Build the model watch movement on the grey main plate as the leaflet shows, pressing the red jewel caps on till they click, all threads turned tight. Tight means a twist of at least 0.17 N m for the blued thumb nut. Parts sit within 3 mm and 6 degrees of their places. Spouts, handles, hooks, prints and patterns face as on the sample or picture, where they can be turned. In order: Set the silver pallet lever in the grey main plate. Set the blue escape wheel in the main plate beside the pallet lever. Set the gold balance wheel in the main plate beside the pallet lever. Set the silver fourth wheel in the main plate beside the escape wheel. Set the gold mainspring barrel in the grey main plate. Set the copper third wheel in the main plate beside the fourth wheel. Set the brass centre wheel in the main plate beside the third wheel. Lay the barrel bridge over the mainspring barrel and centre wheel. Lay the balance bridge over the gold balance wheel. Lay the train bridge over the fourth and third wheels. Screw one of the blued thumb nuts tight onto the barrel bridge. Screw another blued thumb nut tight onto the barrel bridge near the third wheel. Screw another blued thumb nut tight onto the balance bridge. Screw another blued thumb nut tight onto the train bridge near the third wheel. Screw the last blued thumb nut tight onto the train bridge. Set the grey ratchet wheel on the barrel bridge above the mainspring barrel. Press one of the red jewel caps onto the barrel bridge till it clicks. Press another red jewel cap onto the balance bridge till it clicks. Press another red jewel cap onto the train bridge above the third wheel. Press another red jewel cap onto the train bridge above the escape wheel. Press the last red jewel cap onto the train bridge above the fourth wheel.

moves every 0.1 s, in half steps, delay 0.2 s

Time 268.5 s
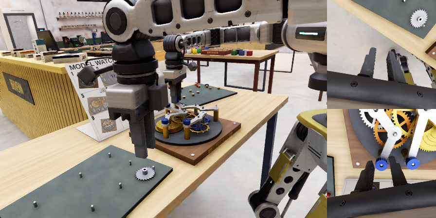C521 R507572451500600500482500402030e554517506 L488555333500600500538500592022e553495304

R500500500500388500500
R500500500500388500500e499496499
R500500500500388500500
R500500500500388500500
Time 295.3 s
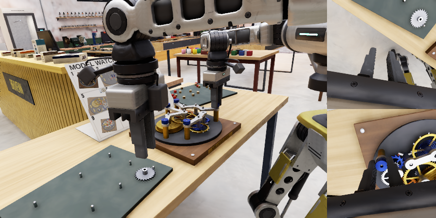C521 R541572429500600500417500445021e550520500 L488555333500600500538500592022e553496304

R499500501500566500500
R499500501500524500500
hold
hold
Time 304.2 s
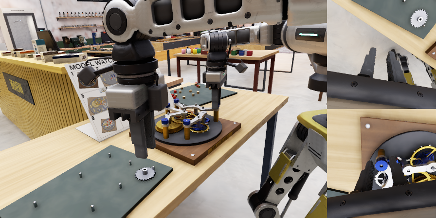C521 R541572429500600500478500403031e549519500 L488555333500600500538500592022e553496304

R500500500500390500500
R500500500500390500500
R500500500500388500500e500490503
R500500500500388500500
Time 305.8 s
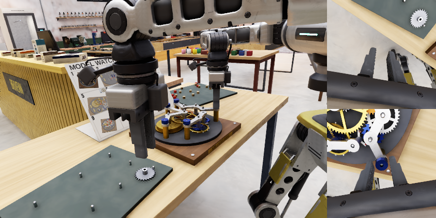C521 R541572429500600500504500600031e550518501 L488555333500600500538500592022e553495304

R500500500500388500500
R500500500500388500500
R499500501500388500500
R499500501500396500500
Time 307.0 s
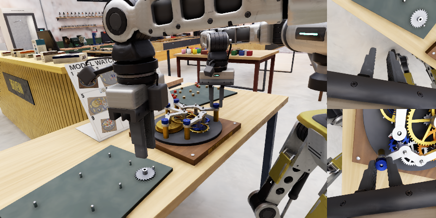C521 R541572429500600500404500528021e550517501 L488555333500600500538500592022e553495304

R500500500500548500500
R500500500500588500500
R500500500500606500500
R500500500500610500500
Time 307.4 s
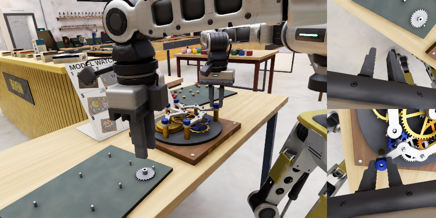C521 R541572429500600500425500566021e549516501 L488555333500600500538500592022e553496304

R500500500500612500500
R500500500500612500500e500500500
R500500500500612500500
R500500500500612500500
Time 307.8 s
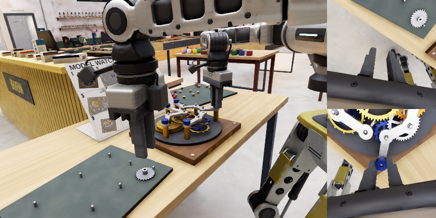C521 R541572429500600500488500599021e549517500 L488555333500600500538500592022e553495304

R500500500500612500500
R500500500499612501500e501500501
R500500500499610501500
R500500500500610500500
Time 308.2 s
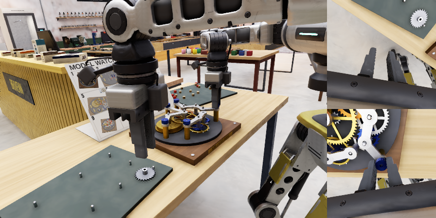C521 R541572429500600500565500576021e550518501 L488555333500600500538500592022e553495304

R500500500500612500500
R500500500500612500500e500500500
R500500500500612500500
R500500500500612500500
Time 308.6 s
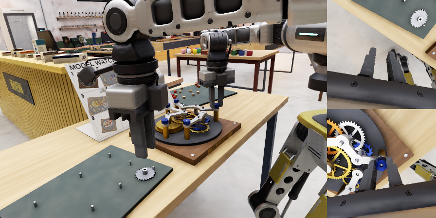C521 R541572429500600500600500503021e550518501 L488555333500600500538500592022e553495304

R500500500500612500500
R500500500500610500500e500500500
R500500500500610500500
R500500500500612500500
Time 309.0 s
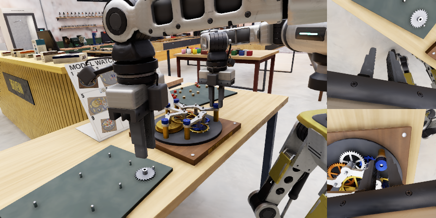C521 R541572429500600500570500429021e550519501 L488555333500600500538500592022e553495304

R500500500500612500500
R500500500500612500500e500498500
R500500500500612500500
R500500500500612500500
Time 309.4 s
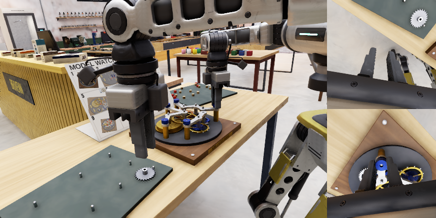C521 R541572429500600500484500401021e550520501 L488555333500600500538500592022e553495304

R500500500500610500500
R500500500500610500500
R500500500500612500500
R500500500500604500500e500502500
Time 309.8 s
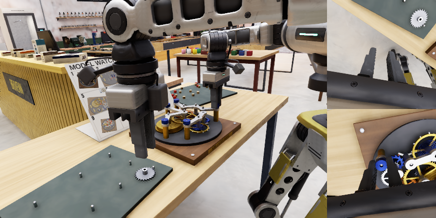C521 R541572429500600500423500437021e550521501 L488555333500600500538500592022e553495304

R500500500500566500500
hold
R500500500500504500500
hold
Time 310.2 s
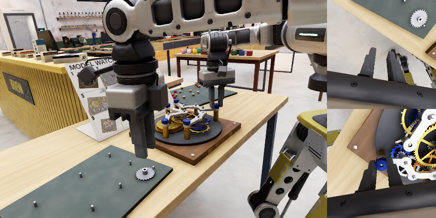C521 R541572429500600500402500482021e550521501 L488555333500600500538500592022e553495304

R500500500500500500510
hold
hold
hold
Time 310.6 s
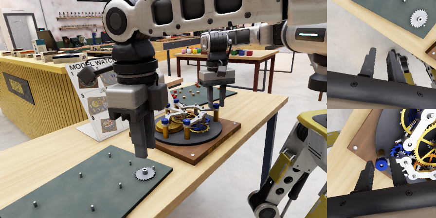C521 R541572429500600500402500482031e550521501 L488555333500600500538500592022e553495304

R500500500500492500500
R500500500500454500500
R500500500500412500500
R500500500500392500500
R500500500500390500500e499488499
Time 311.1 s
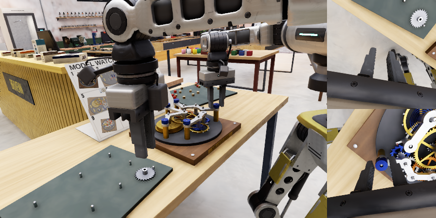C521 R541572429500600500413500451031e550521501 L488555333500600500538500592022e553495304

R500500500500390500500
R500498500500388500500
R500500500500388500500
R500500500500388500500
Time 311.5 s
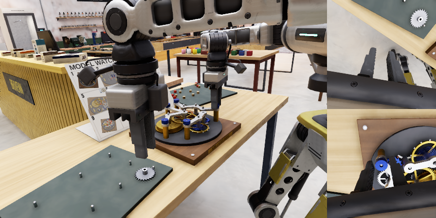C521 R541572429500600500467500405031e550519501 L488555333500600500538500592022e553496304

R501500499500390500500
R501500499500390500500
R500500500500388500500e500492503
R500500500500388500500
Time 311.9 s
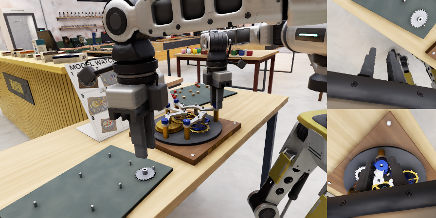C521 R541572429500600500557500418031e550519500 L488555333500600500538500592022e553496304

R500500500500388500500
R500500500500388500500
R500500500500390500500
R500500500500390500500
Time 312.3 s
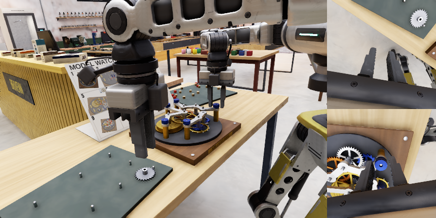C521 R541572429500600500597500477031e549518500 L488555333500600500538500592022e553496304

R500500500500388500500e500494500
R500500500500388500500
R499500501500388500500
R500500500499388499500
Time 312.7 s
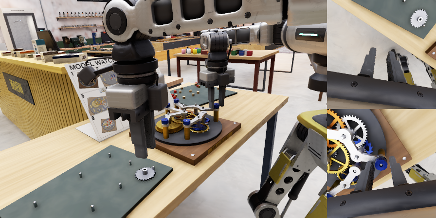C521 R541572429500600500583500556031e549518500 L488555333500600500538500592022e553495304

R500500500500390500500
R500500500500390500500e500492503
R500500500500388500500
R500500500500388500500
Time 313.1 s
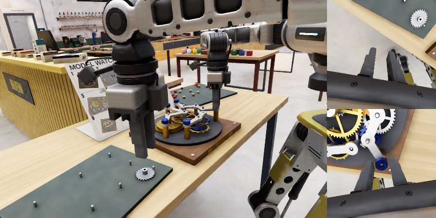C521 R541572429500600500515500599031e550517501 L488555333500600500538500592022e553495304

R500500500500390500500
R500500500500390500500
R500500500500388500500
R500500500500396500500e498492496
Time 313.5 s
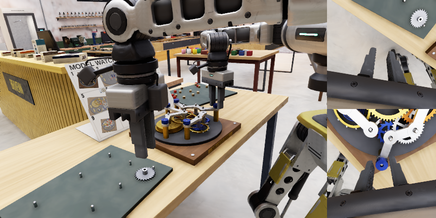C521 R541572429500600500429500571031e550517501 L488555333500600500538500592022e553495304

R500500500501434501500
hold
R500500500500496500500
R499500501500500500470
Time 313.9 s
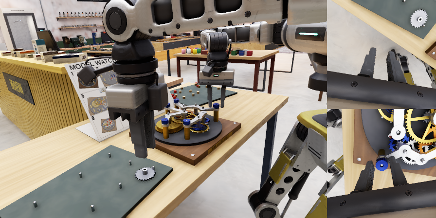C521 R541572429500600500404500528031e549516500 L488555333500600500538500592022e553495304

hold
R500500500
hold
hold
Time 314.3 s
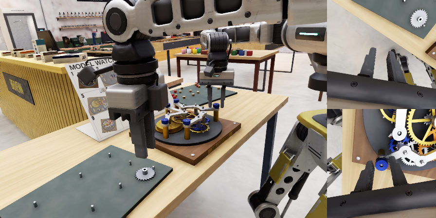C521 R541572429500600500404500528031e549516501 L488555333500600500538500592022e553495304

hold
R500500500499508499500
R500500500499546499500
R500500500500588500500
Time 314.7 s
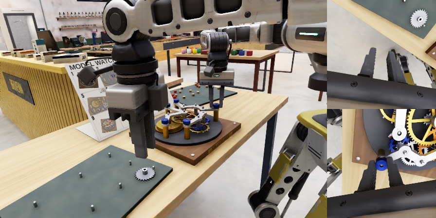C521 R541572429500600500406500534022e550516501 L488555333500600500538500592022e553495304

R500500500500608500500
R500500500500610500500
R500500500500610500500e500498503
R500500500500612500500
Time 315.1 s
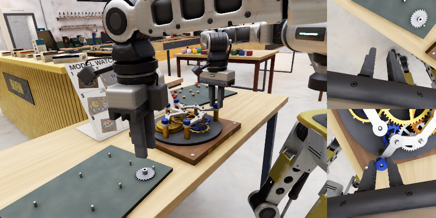C521 R541572429500600500457500590022e550517501 L488555333500600500538500592022e553495304

R500500500500612500500
R500500500500612500500
R500500500500612500500
R500500500500612500500
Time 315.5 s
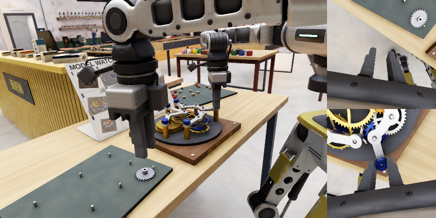C521 R541572429500600500529500596022e549517501 L488555333500600500538500592022e553496304

R500500500500612500500e500498500
R500500500500610500500
R500500500500610500500
R500500500500612500500
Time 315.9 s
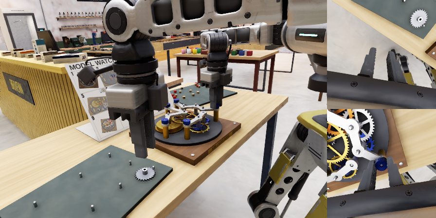C521 R541572429500600500594500534022e550518501 L488555333500600500539500592022e553495304

R500500500500612500500
R500500500500612500500
R500500500500612500500e500498500
R500500500500612500500
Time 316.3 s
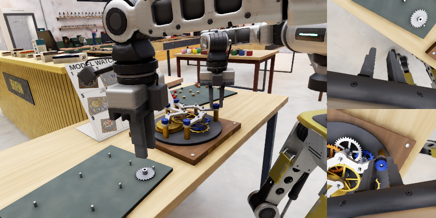C521 R541572429500600500593500463022e550519501 L488555333500600500538500592022e553495304

R500500500500610500500
R500500500500610500500
R500500500500612500500
R500500500500612500500
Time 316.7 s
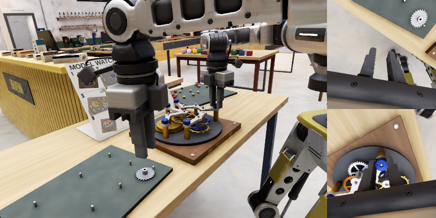C521 R541572429500600500535500406022e550520501 L488555333500600500538500592022e553495304

R500500500500612500500e500498500
R500500500500612500500
R500500500500612500500
R500500500500610500500
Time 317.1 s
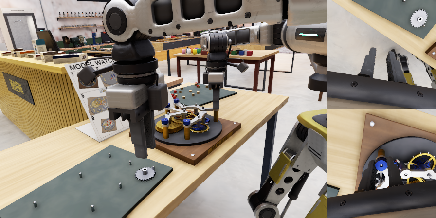C521 R541572429500600500454500411022e550520501 L488555333500600500538500592022e553495304

R500500500500610500500
R500500500500604500500
R500500500500566500500e498496496
R500500500500524500500
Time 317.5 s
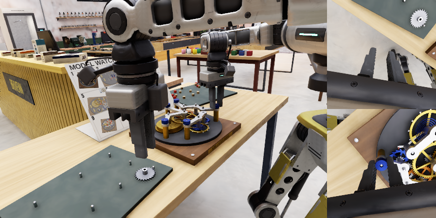C521 R541572429500600500404500471022e550522501 L488555333500600500538500592022e553495304

hold
hold
R500500500500500500510
R500500500500500500509
hold
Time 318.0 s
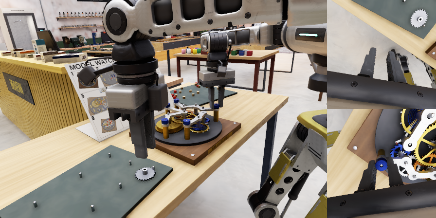C521 R541572429500600500402500482022e550521501 L488555333500600500538500592022e553496304

hold
R500500500500474500500
R500500500500430500500
R500500500500400500500
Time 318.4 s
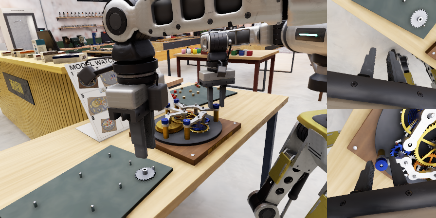C521 R541572429500600500402500480031e550521501 L488555333500600500538500592022e553496304

R500500500500392500500
R500500500500390500500
R500500500500388500500
R500500500500388500500e499488499
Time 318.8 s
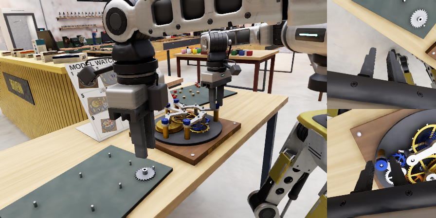C521 R541572429500600500449500414031e550521501 L488555333500600500538500592022e553496304

R500500500500388500500
R500500500500388500500
R500500500500390500500
R500500500500390500500
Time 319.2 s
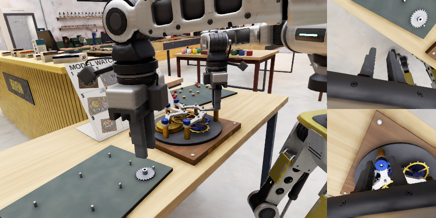C521 R541572429500600500519500402031e550519501 L488555333500600500538500592022e553496304

R500500500500388500500
R500500500500388500500
R500500500500388500500e500494500
R501500499500388500500
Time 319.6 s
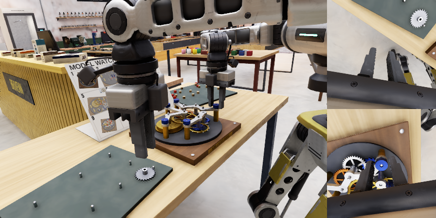C521 R541572429500600500585500448031e550519500 L488555333500600500538500592022e553496304

R500500500500390500500
R500500500500390500500
R500500500500388500500
R500500500500388500500e500488503
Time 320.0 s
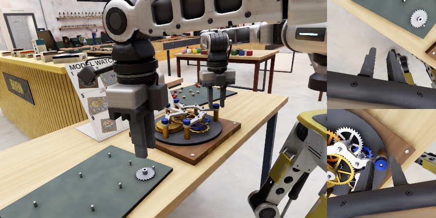C521 R541572429500600500596500527031e549518500 L488555333500600500538500592022e553495304

R500500500500390500500
R500498500500390500500
R500500500500388500500
R500500500500388500500
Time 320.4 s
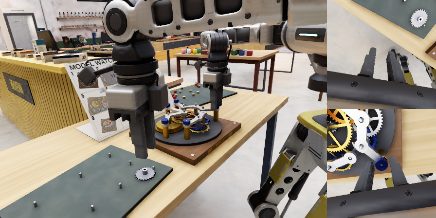C521 R541572429500600500545500589031e549517501 L488555333500600500538500592022e553496304

R500500500500388500500
R499500501501388499500
R499500501501390499500
R500500500500390500500e500494500
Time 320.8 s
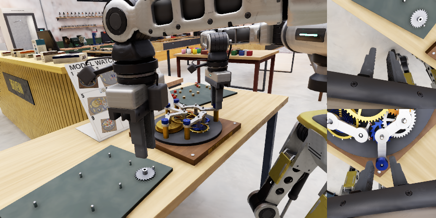C521 R541572429500600500463500593031e550517501 L488555333500600500538500592022e553496304

R501500499499388501500
R500500500500412500500
R500500500500458500500
R500500500
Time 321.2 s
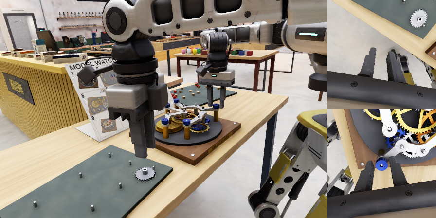C521 R541572429500600500407500538031e550516501 L488555333500600500539500592022e553495304

hold
R500500500500500500470
hold
hold
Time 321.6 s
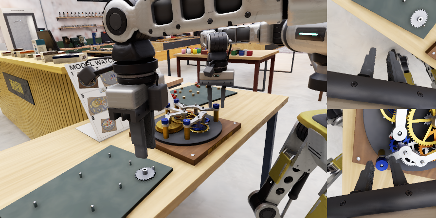C521 R541572429500600500404500528021e550516501 L488555333500600500538500592022e553495304

hold
R500500500500524500500
R500500500500564500500
R500500500500592500500
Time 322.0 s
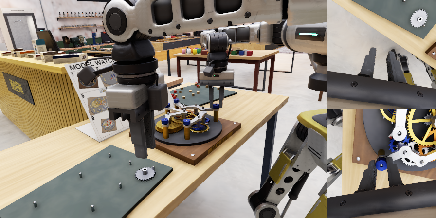C521 R541572429500600500406500534021e550516501 L488555333500600500538500592022e553495304

R500500500500600500500e498496496
R500500500500602500500
R500500500500604500500
R500500500500604500500
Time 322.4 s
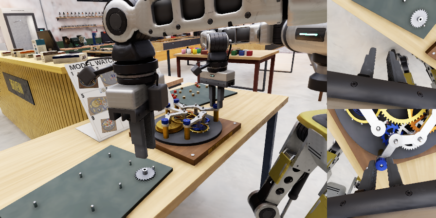C521 R541572429500600500452500588021e550516501 L488555333500600500538500592022e553496304

R500500500500602500500
R500500500500602500500
R500500500500602500500e500500500
R500500500500602500500
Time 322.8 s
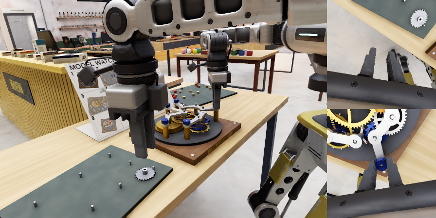C521 R541572429500600500526500597021e550518501 L488555333500600500538500592022e553496304

R500500500500604500500
R500500500500604500500
R500500500500602500500e500498503
R500500500500602500500
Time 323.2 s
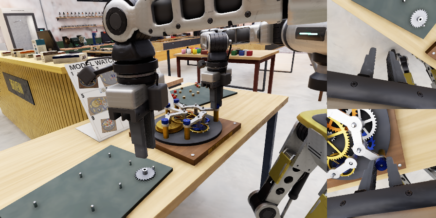C521 R541572429500600500590500543021e550518501 L488555333500600500538500592022e553495304

R500500500500602500500
R500500500500602500500
R500500500500604500500
R500500500500604500500
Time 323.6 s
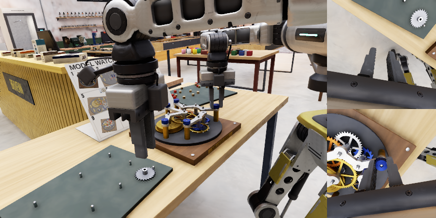C521 R541572429500600500598500478021e550519500 L488555333500600500538500592022e553496304

R500500500500602500500e500498500
R500500500500602500500
R500500500500604500500
R500500500500606500500
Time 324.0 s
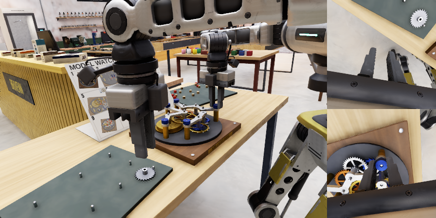C521 R541572429500600500556500417021e550519501 L488555333500600500538500592022e553496304

R500500500500606500500
R500500500500582500500
R500500500500540500500
hold
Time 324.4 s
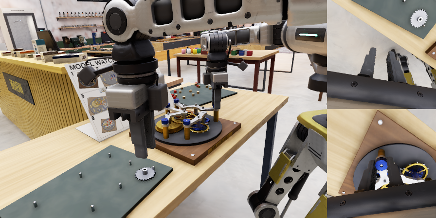C521 R541572429500600500488500401021e550520501 L488555333500600500538500592022e553496304

R500500500500504500500
hold
hold
R500500500500538500500
R500500500500574500500e500496500
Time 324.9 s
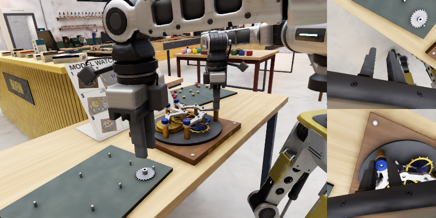C521 R541572429500600500484500401021e550520501 L488555333500600500538500592022e553496304

R500500500500590500500
R500500500500586500500
R500500500500554500500
R500500500500520500500
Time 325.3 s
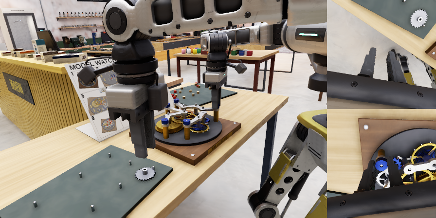C521 R541572429500600500439500421023e550520501 L488555333500600500538500592022e553495304

hold
hold
R500500500500500500510
R500500500500500500509
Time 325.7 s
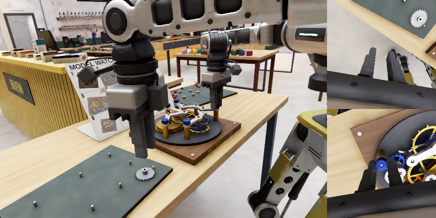C521 R541572429500600500427500432021e550521501 L488555333500600500538500592022e553495304

hold
hold
R500500500500476500500
R500500500500434500500
